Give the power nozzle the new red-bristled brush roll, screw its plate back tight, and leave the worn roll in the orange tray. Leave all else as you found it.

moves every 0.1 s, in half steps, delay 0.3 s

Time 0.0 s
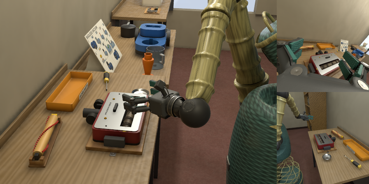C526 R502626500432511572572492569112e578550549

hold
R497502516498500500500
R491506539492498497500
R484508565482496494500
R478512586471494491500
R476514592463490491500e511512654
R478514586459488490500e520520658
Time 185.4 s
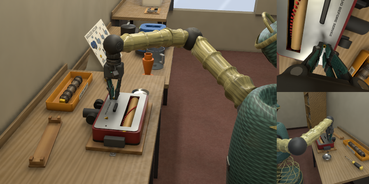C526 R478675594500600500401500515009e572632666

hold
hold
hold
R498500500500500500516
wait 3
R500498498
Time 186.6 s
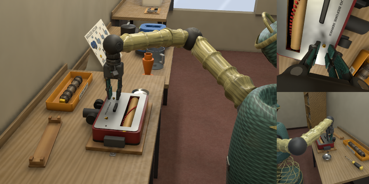C526 R478674594500600499401500515026e572632666

R501462468502486500500
R499464442500472500500
R499474416500456500500
R499486402500442500500
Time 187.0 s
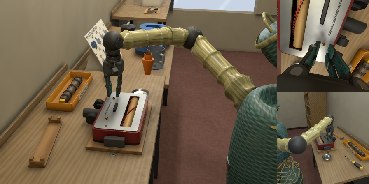C526 R478668591500600500401500511026e570628664

R499496396500434500500
R499500396500430500500e440492455
R499500398498432500500e440498455
R498504403498440500500e444496453
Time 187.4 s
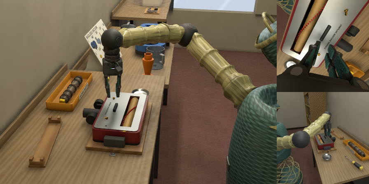C526 R477664574500600500403500476026e560623655

R499506416498454500500e451496458
R500506432498468500500e461498464
R500510456500482500500e474502476
R500512472500490500500
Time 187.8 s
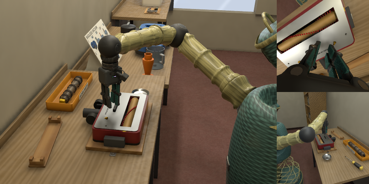C526 R476665550500600500427500432026e547622645

R499506488
hold
hold
hold
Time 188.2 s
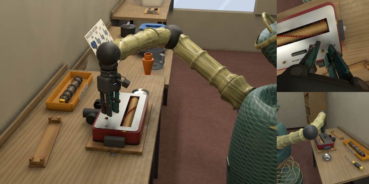C526 R476666544500600500434501425026e543622641

R502514498
R502528496500500502500
R500530496
R500524498
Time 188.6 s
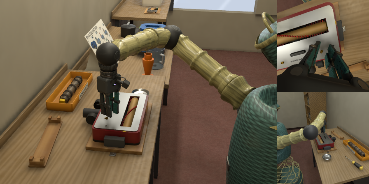C526 R476667544500600500434500425026e543623642

R502520500
R500518500
hold
hold
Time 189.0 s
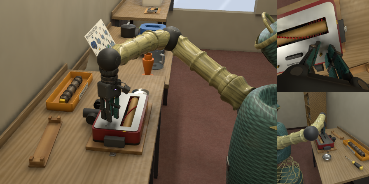C526 R476673543499600500434500425026e542625642

R500500500500500500474
hold
hold
R500500498
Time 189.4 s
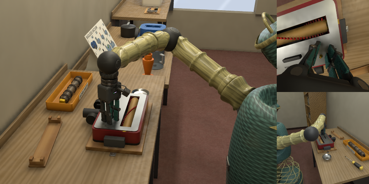C526 R476675543500600500434500425025e542625643

hold
hold
R500496498
R500488498
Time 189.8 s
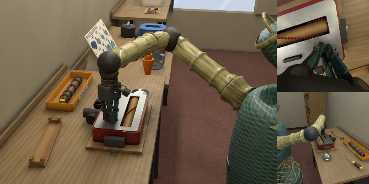C526 R476675543500600500434500425009e542625643

R500478500
R500470500500502500500
R500476498497514506500
R500484498495530514500
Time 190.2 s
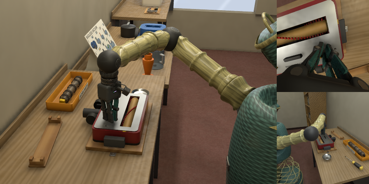C526 R476672543500600500434500425009e543624642

R498488500490542521500
R496488500486550525500
R496488498482554525500e532498527
R496488498480554524500e532502529
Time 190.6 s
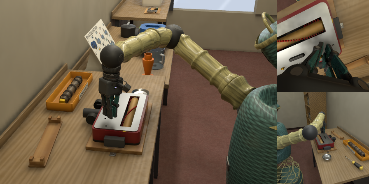C526 R476668543487599496418488444009e547622644

R494492499478552524500e530504527
R492492499476552522500
R492492497472552522500
R492494497468550521500
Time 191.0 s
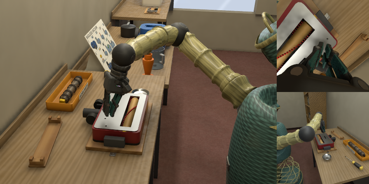C526 R474666543469595491408468478009e553621650

R492496497466548521500
R492496499464548519500
R492496497462546519500e516524521
R490496497460544519500
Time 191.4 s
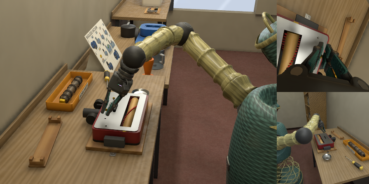C526 R473665542450585486414453522009e559622655

R490498497456540516500
R490498497454538516500
R490498497452538518500
R490496497452536516500e502542518
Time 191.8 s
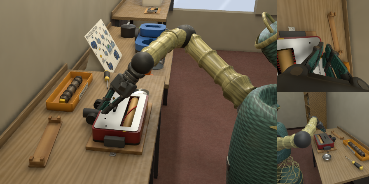C526 R471664542434572482435455561009e563627659

R490492499450534516500
R490492499448530516500
R494490497453524514500
R496494498461520511500
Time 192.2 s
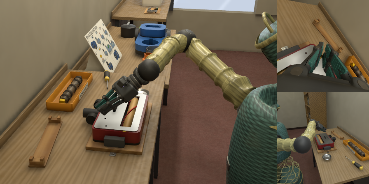C526 R468663542420556479460476588009e564636663

R498510498477512506500
R498526498
R498534500
R500530500
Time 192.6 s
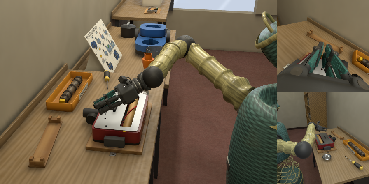C526 R468662541412542477474500597009e564643665

R500516498
R500504498
hold
hold
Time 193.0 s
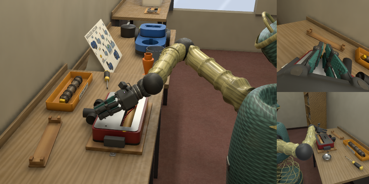C526 R467668541412542477474500597009e563646666

R500502500
R502506500
R502508498
R500506498
hold
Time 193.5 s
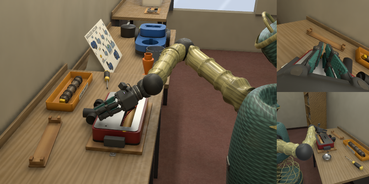C526 R467669542412542477474500597009e563646666

R500502500
R500504500
hold
R500500500
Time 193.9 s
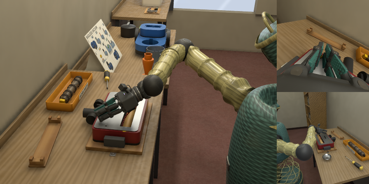C526 R467670542412542477474500597009e563646666

hold
R500500498
R500500498
hold
hold
R500500500500500500516
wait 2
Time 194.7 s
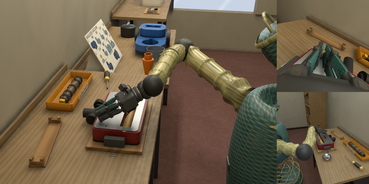C526 R467670541412542477474500597009e563646666

hold
hold
R504496498
R508494501
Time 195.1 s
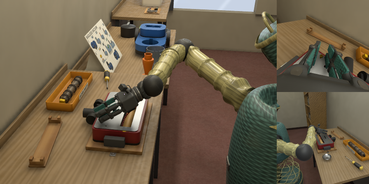C526 R467670542412542477474500597025e563646666

R514486503
R516478503
R516468503
R514460503
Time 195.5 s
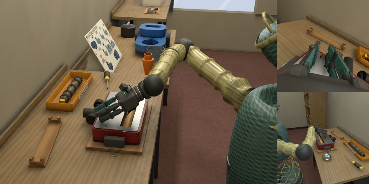C526 R469669542412542477474500597025e564646666

R510450503
R506446501
R498468500513494491500
R492498501532484479500
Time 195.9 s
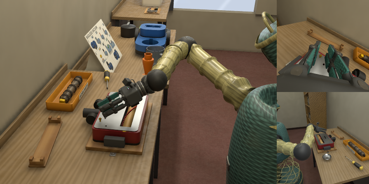C526 R472662543412542477474500597025e567642667

R490512501547476470500e484452475
R490514501553468463500e473448466
R492514501554462459500e465450461
R494514499550458458500e458456454
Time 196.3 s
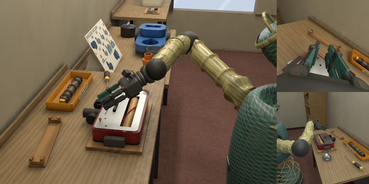C526 R471657543419555478466488593025e567633664

R494514499546454458500e452466452
R494512501542452455500
R494512501536450455500
R494512501532448455500
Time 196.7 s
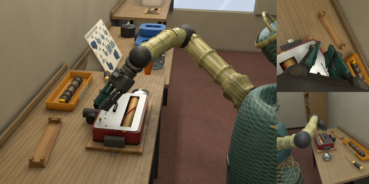C526 R469660544446583485435471571025e558624655

R492514501524454460500
R492514501517462465500
R496512502512472475500
R498508500508482483500
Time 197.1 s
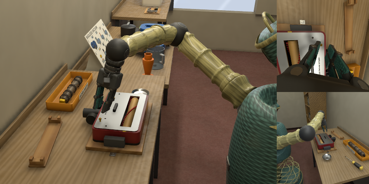C526 R468663544485599495406487531025e546620644

R498504500505490490500
hold
hold
hold
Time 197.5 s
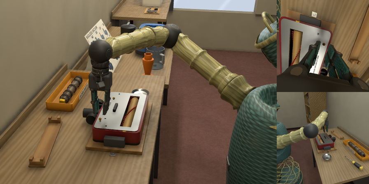C526 R467665545500600499401500516025e541620638

R500518502
R499534506
R500536504e497524512
R500528500
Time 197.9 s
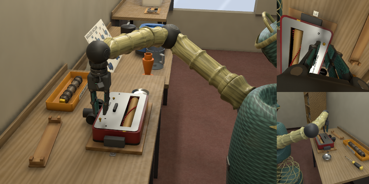C526 R467665545500600500401500515025e540621638

R500516498
R500504500
hold
R502500500500500502483
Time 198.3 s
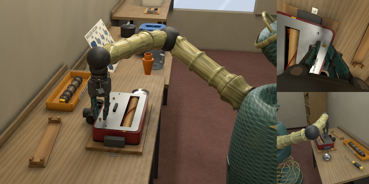C526 R467673546500600500401500515025e540625640

hold
hold
hold
hold
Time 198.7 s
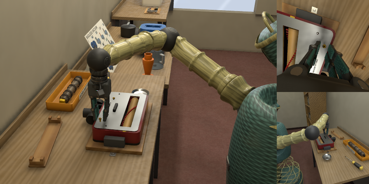C526 R467673546499600500401499515012e540625640

hold
R500494500
R500490500
R500484498
R500480500
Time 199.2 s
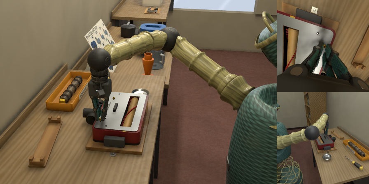C526 R467672546499600500401499515010e540624640

R507478509
R514482519
R520496526
R520512526
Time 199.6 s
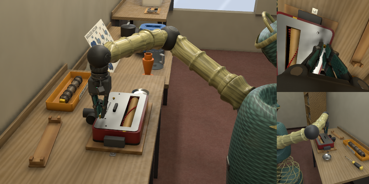C526 R467669546499600500401499515010e541623640

R513520517500502498500
R505518506
R502512500
hold
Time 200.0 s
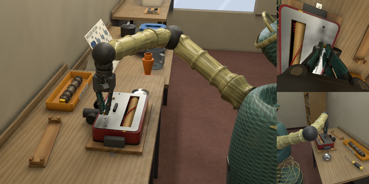C526 R471670552500600500401500515010e545624645

hold
hold
hold
hold
R500502498
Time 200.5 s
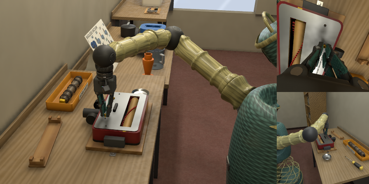C526 R471672552500600500401500516010e545625645

R498504498
R498504500
R500504500
R502504500
R500504500
R500504498
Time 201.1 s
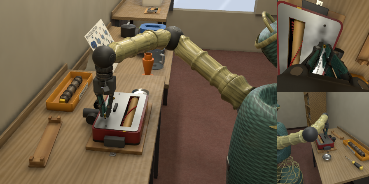C526 R471672552500600500401500516010e545625645

R500506498
hold
R500504500
R500504500
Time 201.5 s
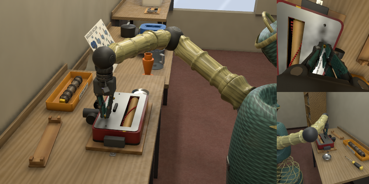C526 R471674552500600500401500516010e545625645

R500504500
hold
R500500500
hold
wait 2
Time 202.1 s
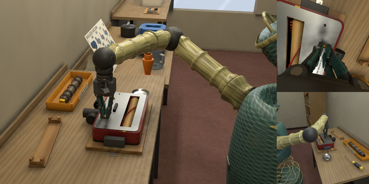C526 R471674552500600500401500516010e545626646

hold
hold
hold
R500498498
R502496498
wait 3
R500502500
hold
